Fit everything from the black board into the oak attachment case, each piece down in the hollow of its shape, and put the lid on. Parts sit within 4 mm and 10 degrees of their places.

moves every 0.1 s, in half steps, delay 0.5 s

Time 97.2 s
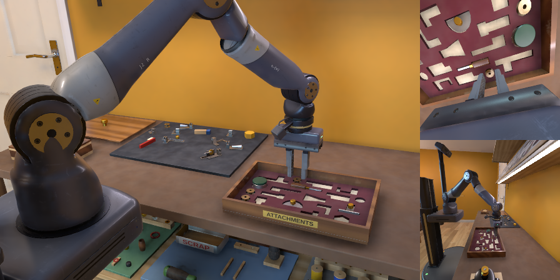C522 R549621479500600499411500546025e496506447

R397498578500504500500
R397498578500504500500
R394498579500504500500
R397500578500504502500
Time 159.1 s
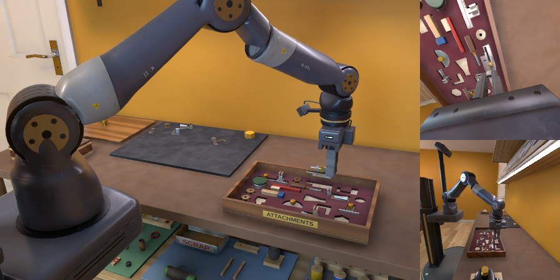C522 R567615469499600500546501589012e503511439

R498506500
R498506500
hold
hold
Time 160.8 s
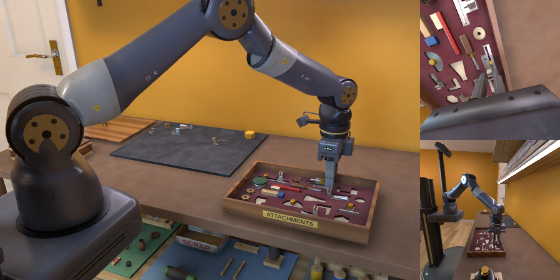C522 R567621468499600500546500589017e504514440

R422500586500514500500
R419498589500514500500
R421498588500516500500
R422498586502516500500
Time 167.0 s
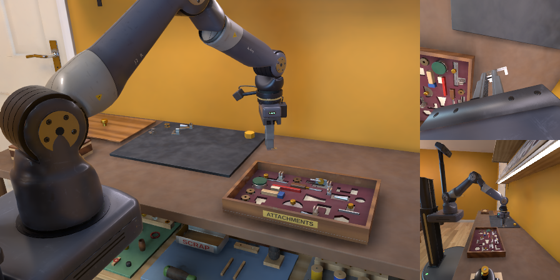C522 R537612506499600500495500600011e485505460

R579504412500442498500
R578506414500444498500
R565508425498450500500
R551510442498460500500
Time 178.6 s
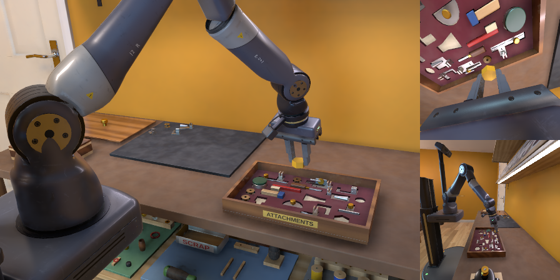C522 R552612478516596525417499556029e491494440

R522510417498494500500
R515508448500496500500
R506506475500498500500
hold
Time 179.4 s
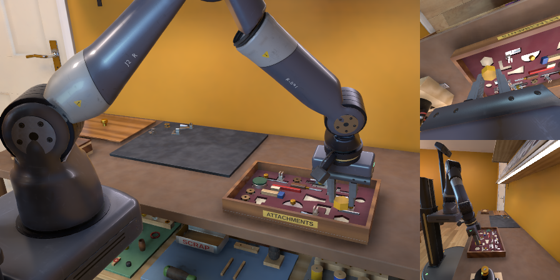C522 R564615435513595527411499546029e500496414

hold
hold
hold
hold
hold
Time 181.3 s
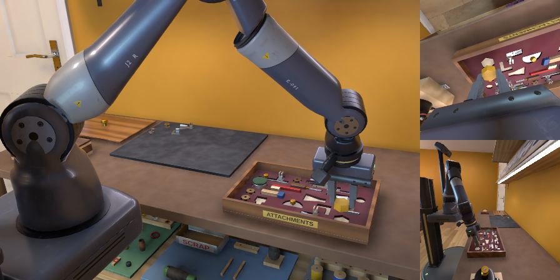C522 R564615435513596527411499546029e500497414

R498510500
R500506500
hold
hold
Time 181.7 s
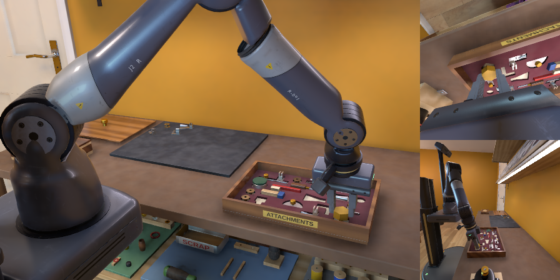C522 R564621435513596527411499546029e503500414

R498500500500500500510
R498500500500500500505
hold
hold
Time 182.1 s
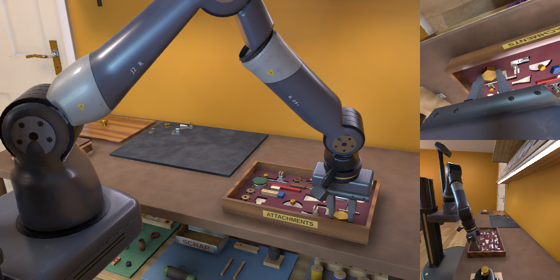C522 R564624435513596527411499546029e504502414

hold
hold
R498494500
R498486500
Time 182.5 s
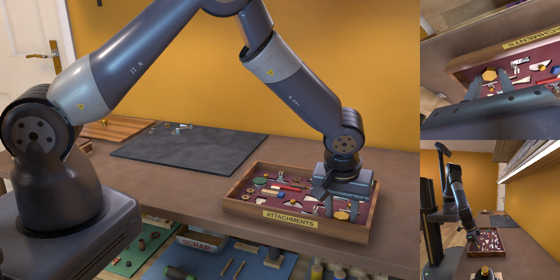C522 R564624435513596527411499546035e504502414

R500474502
R497464503
R488464516500500498497
R475470535502498499500
R459482560
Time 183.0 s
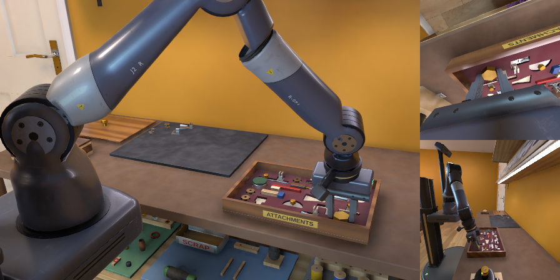C522 R564623435513596527411499546034e504502414

R443492581502496500500
R434496595502496499500
R431498599502496499500
R428498602502494499500
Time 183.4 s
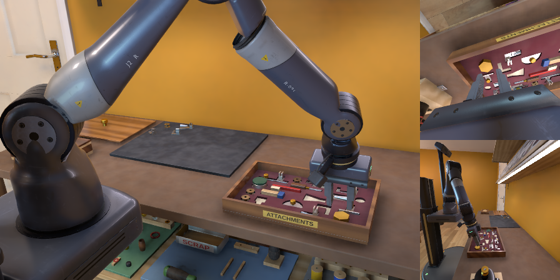C522 R562616438513595527411500545031e501497415

R428498602502494499500
R431498601502496499500
R431500599504496499500
R428500604504494499500
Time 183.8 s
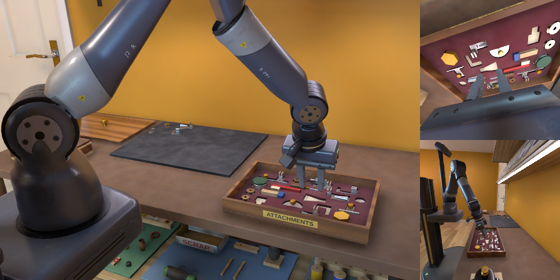C522 R550615456513595529410499543031e495492424

R428498602504494499500
R430496602504494499500
R430498602
R431498601504496501500
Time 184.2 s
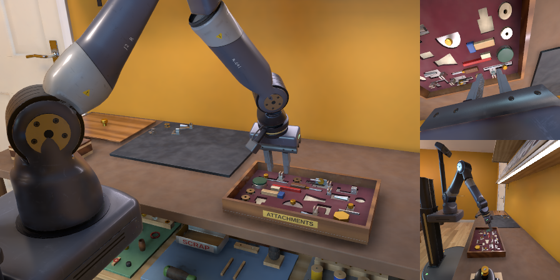C522 R535615479513594530408500540031e487489437

R428498602504494499500
R428498604504494499500
R428498602504494499500
R431498601504494499500
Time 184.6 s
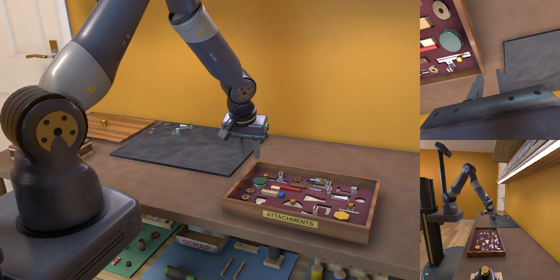C522 R519615502513593533407500536031e478489449

R428498602504496501500
R429498600504496501500
R428498602504494499500
R431498601504494499500
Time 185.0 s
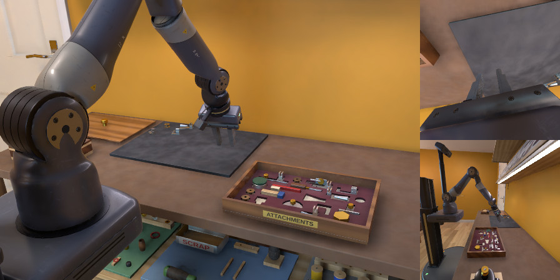C522 R503615525512593535405500533031e469492461

R428498602504494499500
R429498600
R429498600502496500500
R431498599502494500500
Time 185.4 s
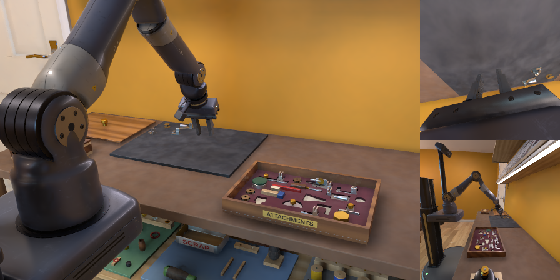C522 R488615547511592538404500529031e460497472

R431502597504494501500
R437504592504496499500
R449504576502496499500
R462502555
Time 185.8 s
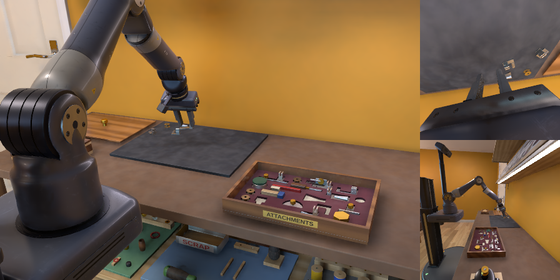C522 R472615570511591540403500526031e450506482

R479502528502498500500
R493500511
hold
hold
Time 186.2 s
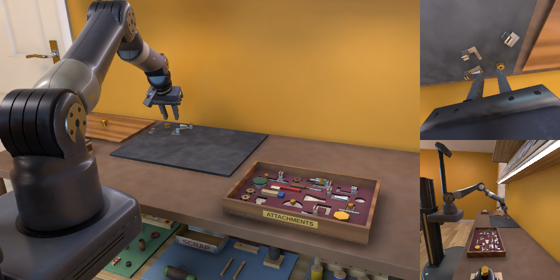C522 R457616591510591541403500522031e442521491

hold
R500498498
R500500498
R500508498
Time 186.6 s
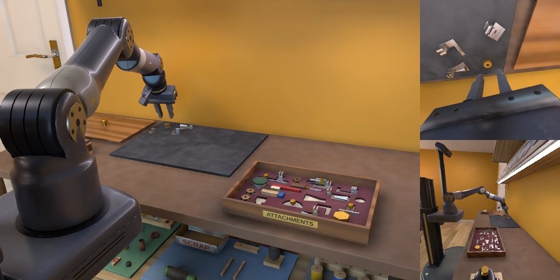C522 R453616597509590542402500521031e439531495

R501518496
R501524496
R500524498
R500516498
R500510498
hold
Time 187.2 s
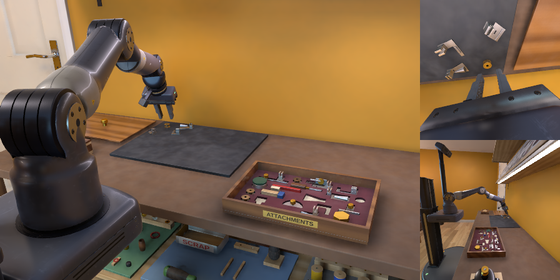C522 R453618597509590542402500521031e439532495

hold
R500496498500500500482
hold
hold
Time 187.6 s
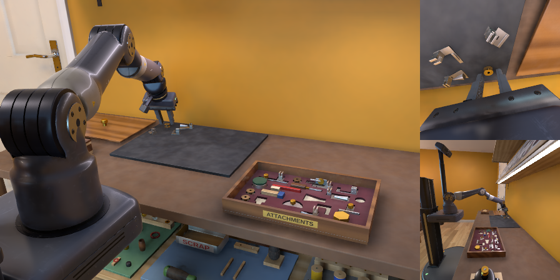C522 R453623597509590542402500521031e439535496

hold
hold
hold
R500498498502500500493
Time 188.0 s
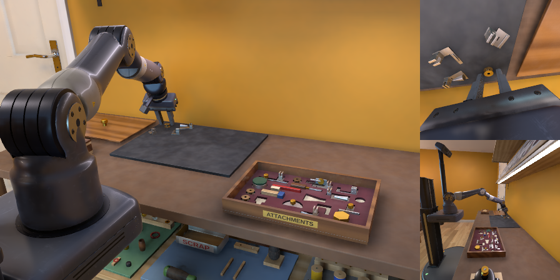C522 R453623597509590542402500521025e439536496

R500496498502500500504
R501486496
R501474496
R503462495
R508456492500502500500
R523458475
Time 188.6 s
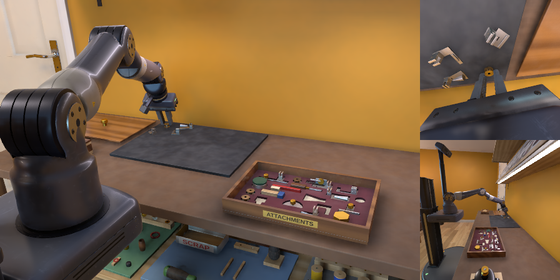C522 R453623597509590542402500521019e439536496

R540470454500502500500
R560482432500504502500
R576492413498504501500
R585498403498504500500
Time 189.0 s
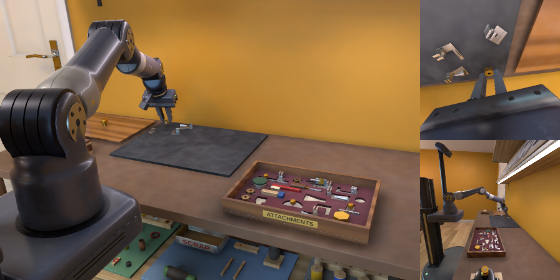C522 R453619597509590542402500521019e439532495

R588498400500506500500
R587498402500506500500
R587498402498504500500
R588498400500504500500
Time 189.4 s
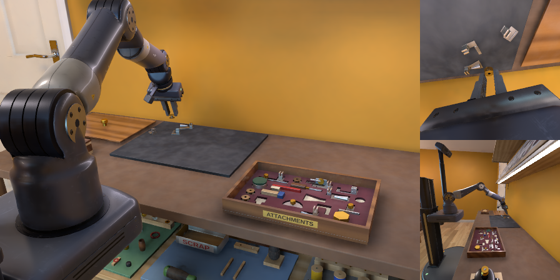C522 R462612588510590542403500523019e444518490

R586498401500506500500
R588500400498506500500
R590500400498506500500
R587498402500506500500
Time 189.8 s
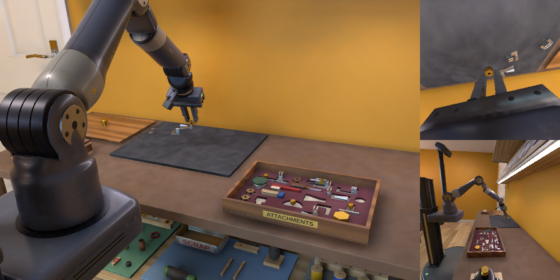C522 R481612567511590542404499527019e454505480

R586498401500506498500
R586498401
R585498403500504500500
R586500401500506500500
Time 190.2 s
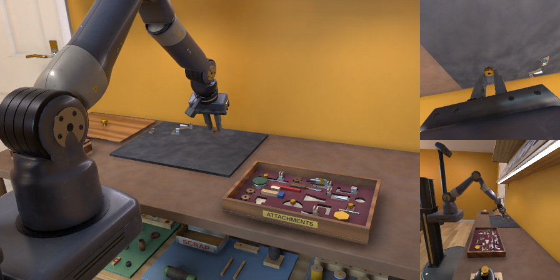C522 R500612545512590541405499530019e464497470

R588500400498506500500
R588498400498506500500
R586500401
R586500401500504500500
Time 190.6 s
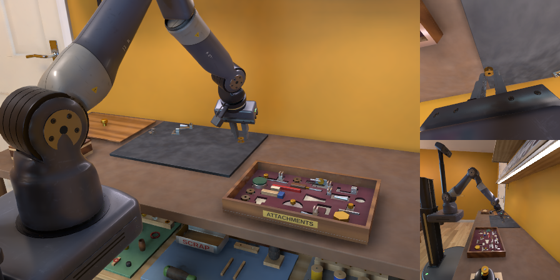C522 R519612524514590541406500534019e475494459

R586498401500506500500
R588498400500506500500
R586502401500506500500
R585504403498506500500
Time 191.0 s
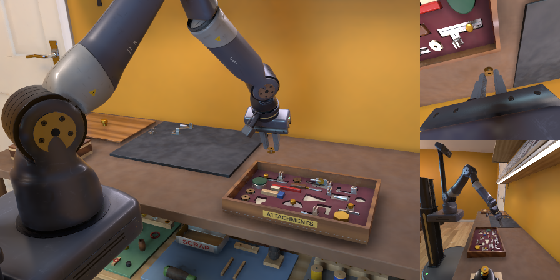C522 R539612502516590540407499538019e486494447

R583506405499506498500
R571508418
R557510435500504500500
R534508461
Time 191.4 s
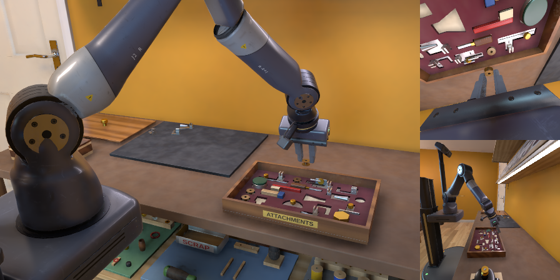C522 R558612480517590540409499541019e495497434

R515504479
R504500493
hold
hold
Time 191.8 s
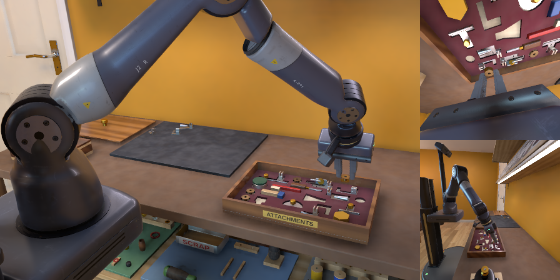C522 R576613460518590539410499544019e504504423

hold
hold
hold
R500512500
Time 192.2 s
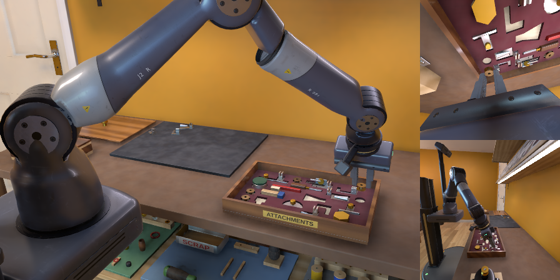C522 R581615454519590539411499545019e507507420

R500526498
R499530498
R498526500
R498518500
R498512500
R498508500
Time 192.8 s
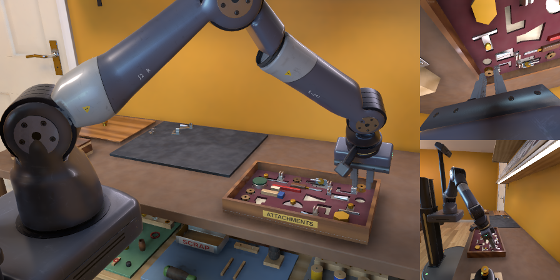C522 R581617455519590539411499545019e507508420

R498506500
R500502500
hold
hold
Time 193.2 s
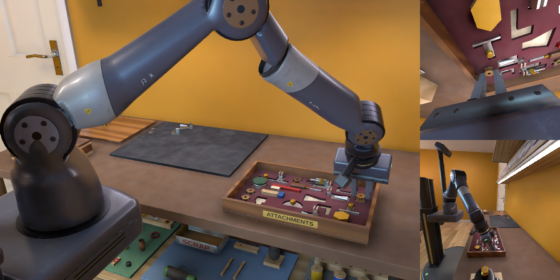C522 R581622454519590539411499545019e509512420

R498500500500500498510
R498500500500500498506
R498498500500500500500
R498488500
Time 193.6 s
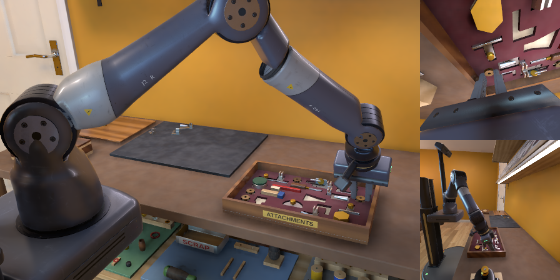C522 R581623454519590539411499545019e509513421

R498474500
R496460501498502501500
R492454506495502503496
R476458523493504502500
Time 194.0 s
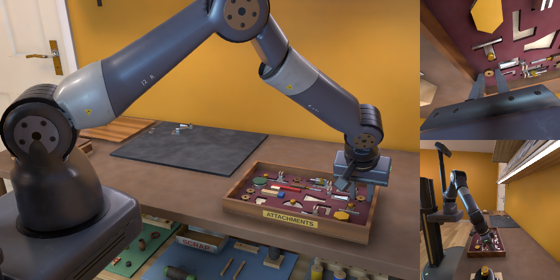C522 R581623454519590539411499545025e509513421

R459468542493506502500
R437482565493510504500
R421494582493512504500
R412498592493514504500
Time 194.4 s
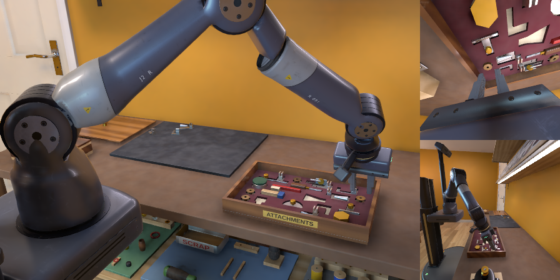C522 R581617455518591538411499546021e508509421

R409500595490514506500
R410500593490514508500
R407498595492516508500
R408500593492516508500
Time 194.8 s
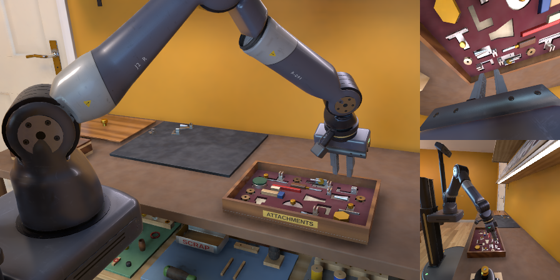C522 R570612466518593532414499551021e501501427

R407500595492514508500
R410498593492514508500
R410500591492516508500
R408500593491516510500
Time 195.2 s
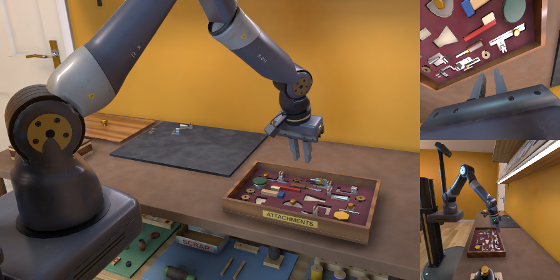C522 R551612487517596523420500560021e491496441

R408500593491516510500
R410500593494516509500
R407500595494514509500
R410498591494514509500
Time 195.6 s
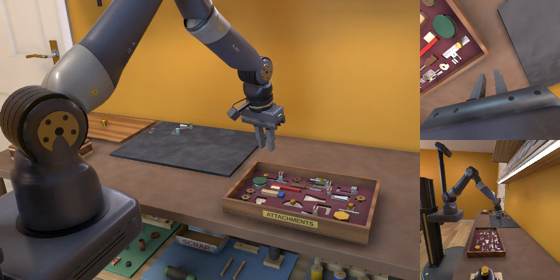C522 R531612507513598514428500569021e481495455

R407498595496516509500
R410500593496514507500
R415500589496514507500
R424498578499512506500
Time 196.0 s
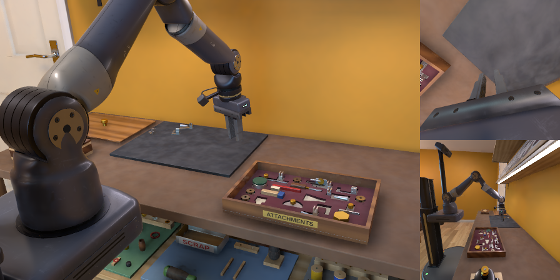C522 R510613528508599506437500577021e471500468

R440498562499510504500
R462498538499506504500
R481500518
R495498505
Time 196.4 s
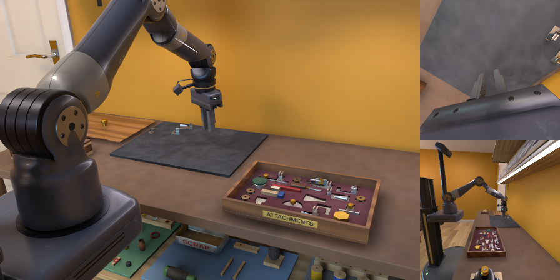C522 R490612549503600501446501584021e462509480

hold
hold
hold
hold
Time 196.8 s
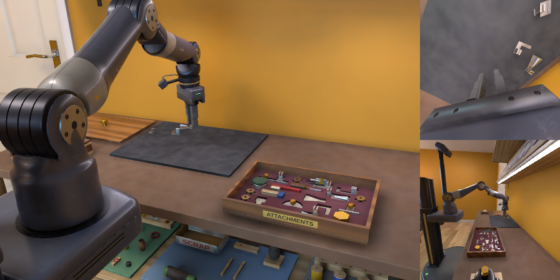C522 R479612561500600499451501587021e455520488

hold
R503498497
hold
R503498497500502500500
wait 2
B500501500
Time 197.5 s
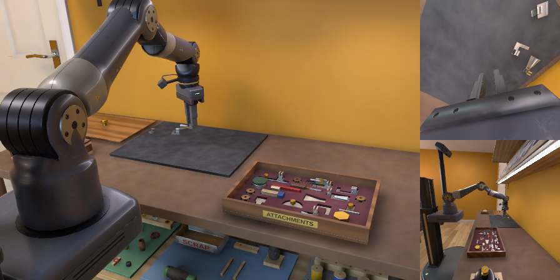C522 R478612562500600499451500587021e455520488

B500508500
R499498498 B500522500
B500537500
B500548501
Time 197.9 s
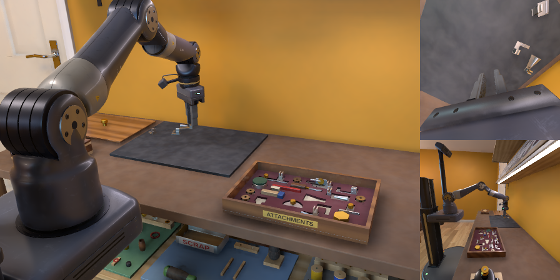C522 R479612562500600499452501588021e455520488

B500554501
B501553500
B501549500
B500540500
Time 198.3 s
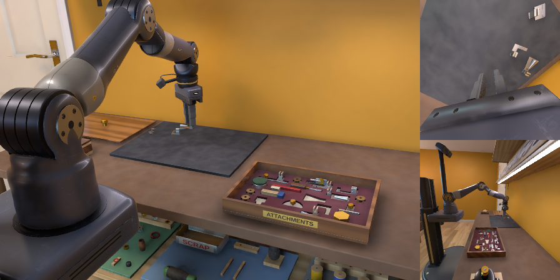C522 R476612563500600500452500588021e451520490

B500526500
B500511500
hold
hold
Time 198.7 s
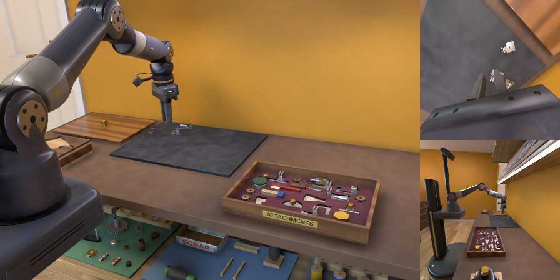C522 R454612574500600499452501588021e431520500

hold
hold
R500516498
R503534497
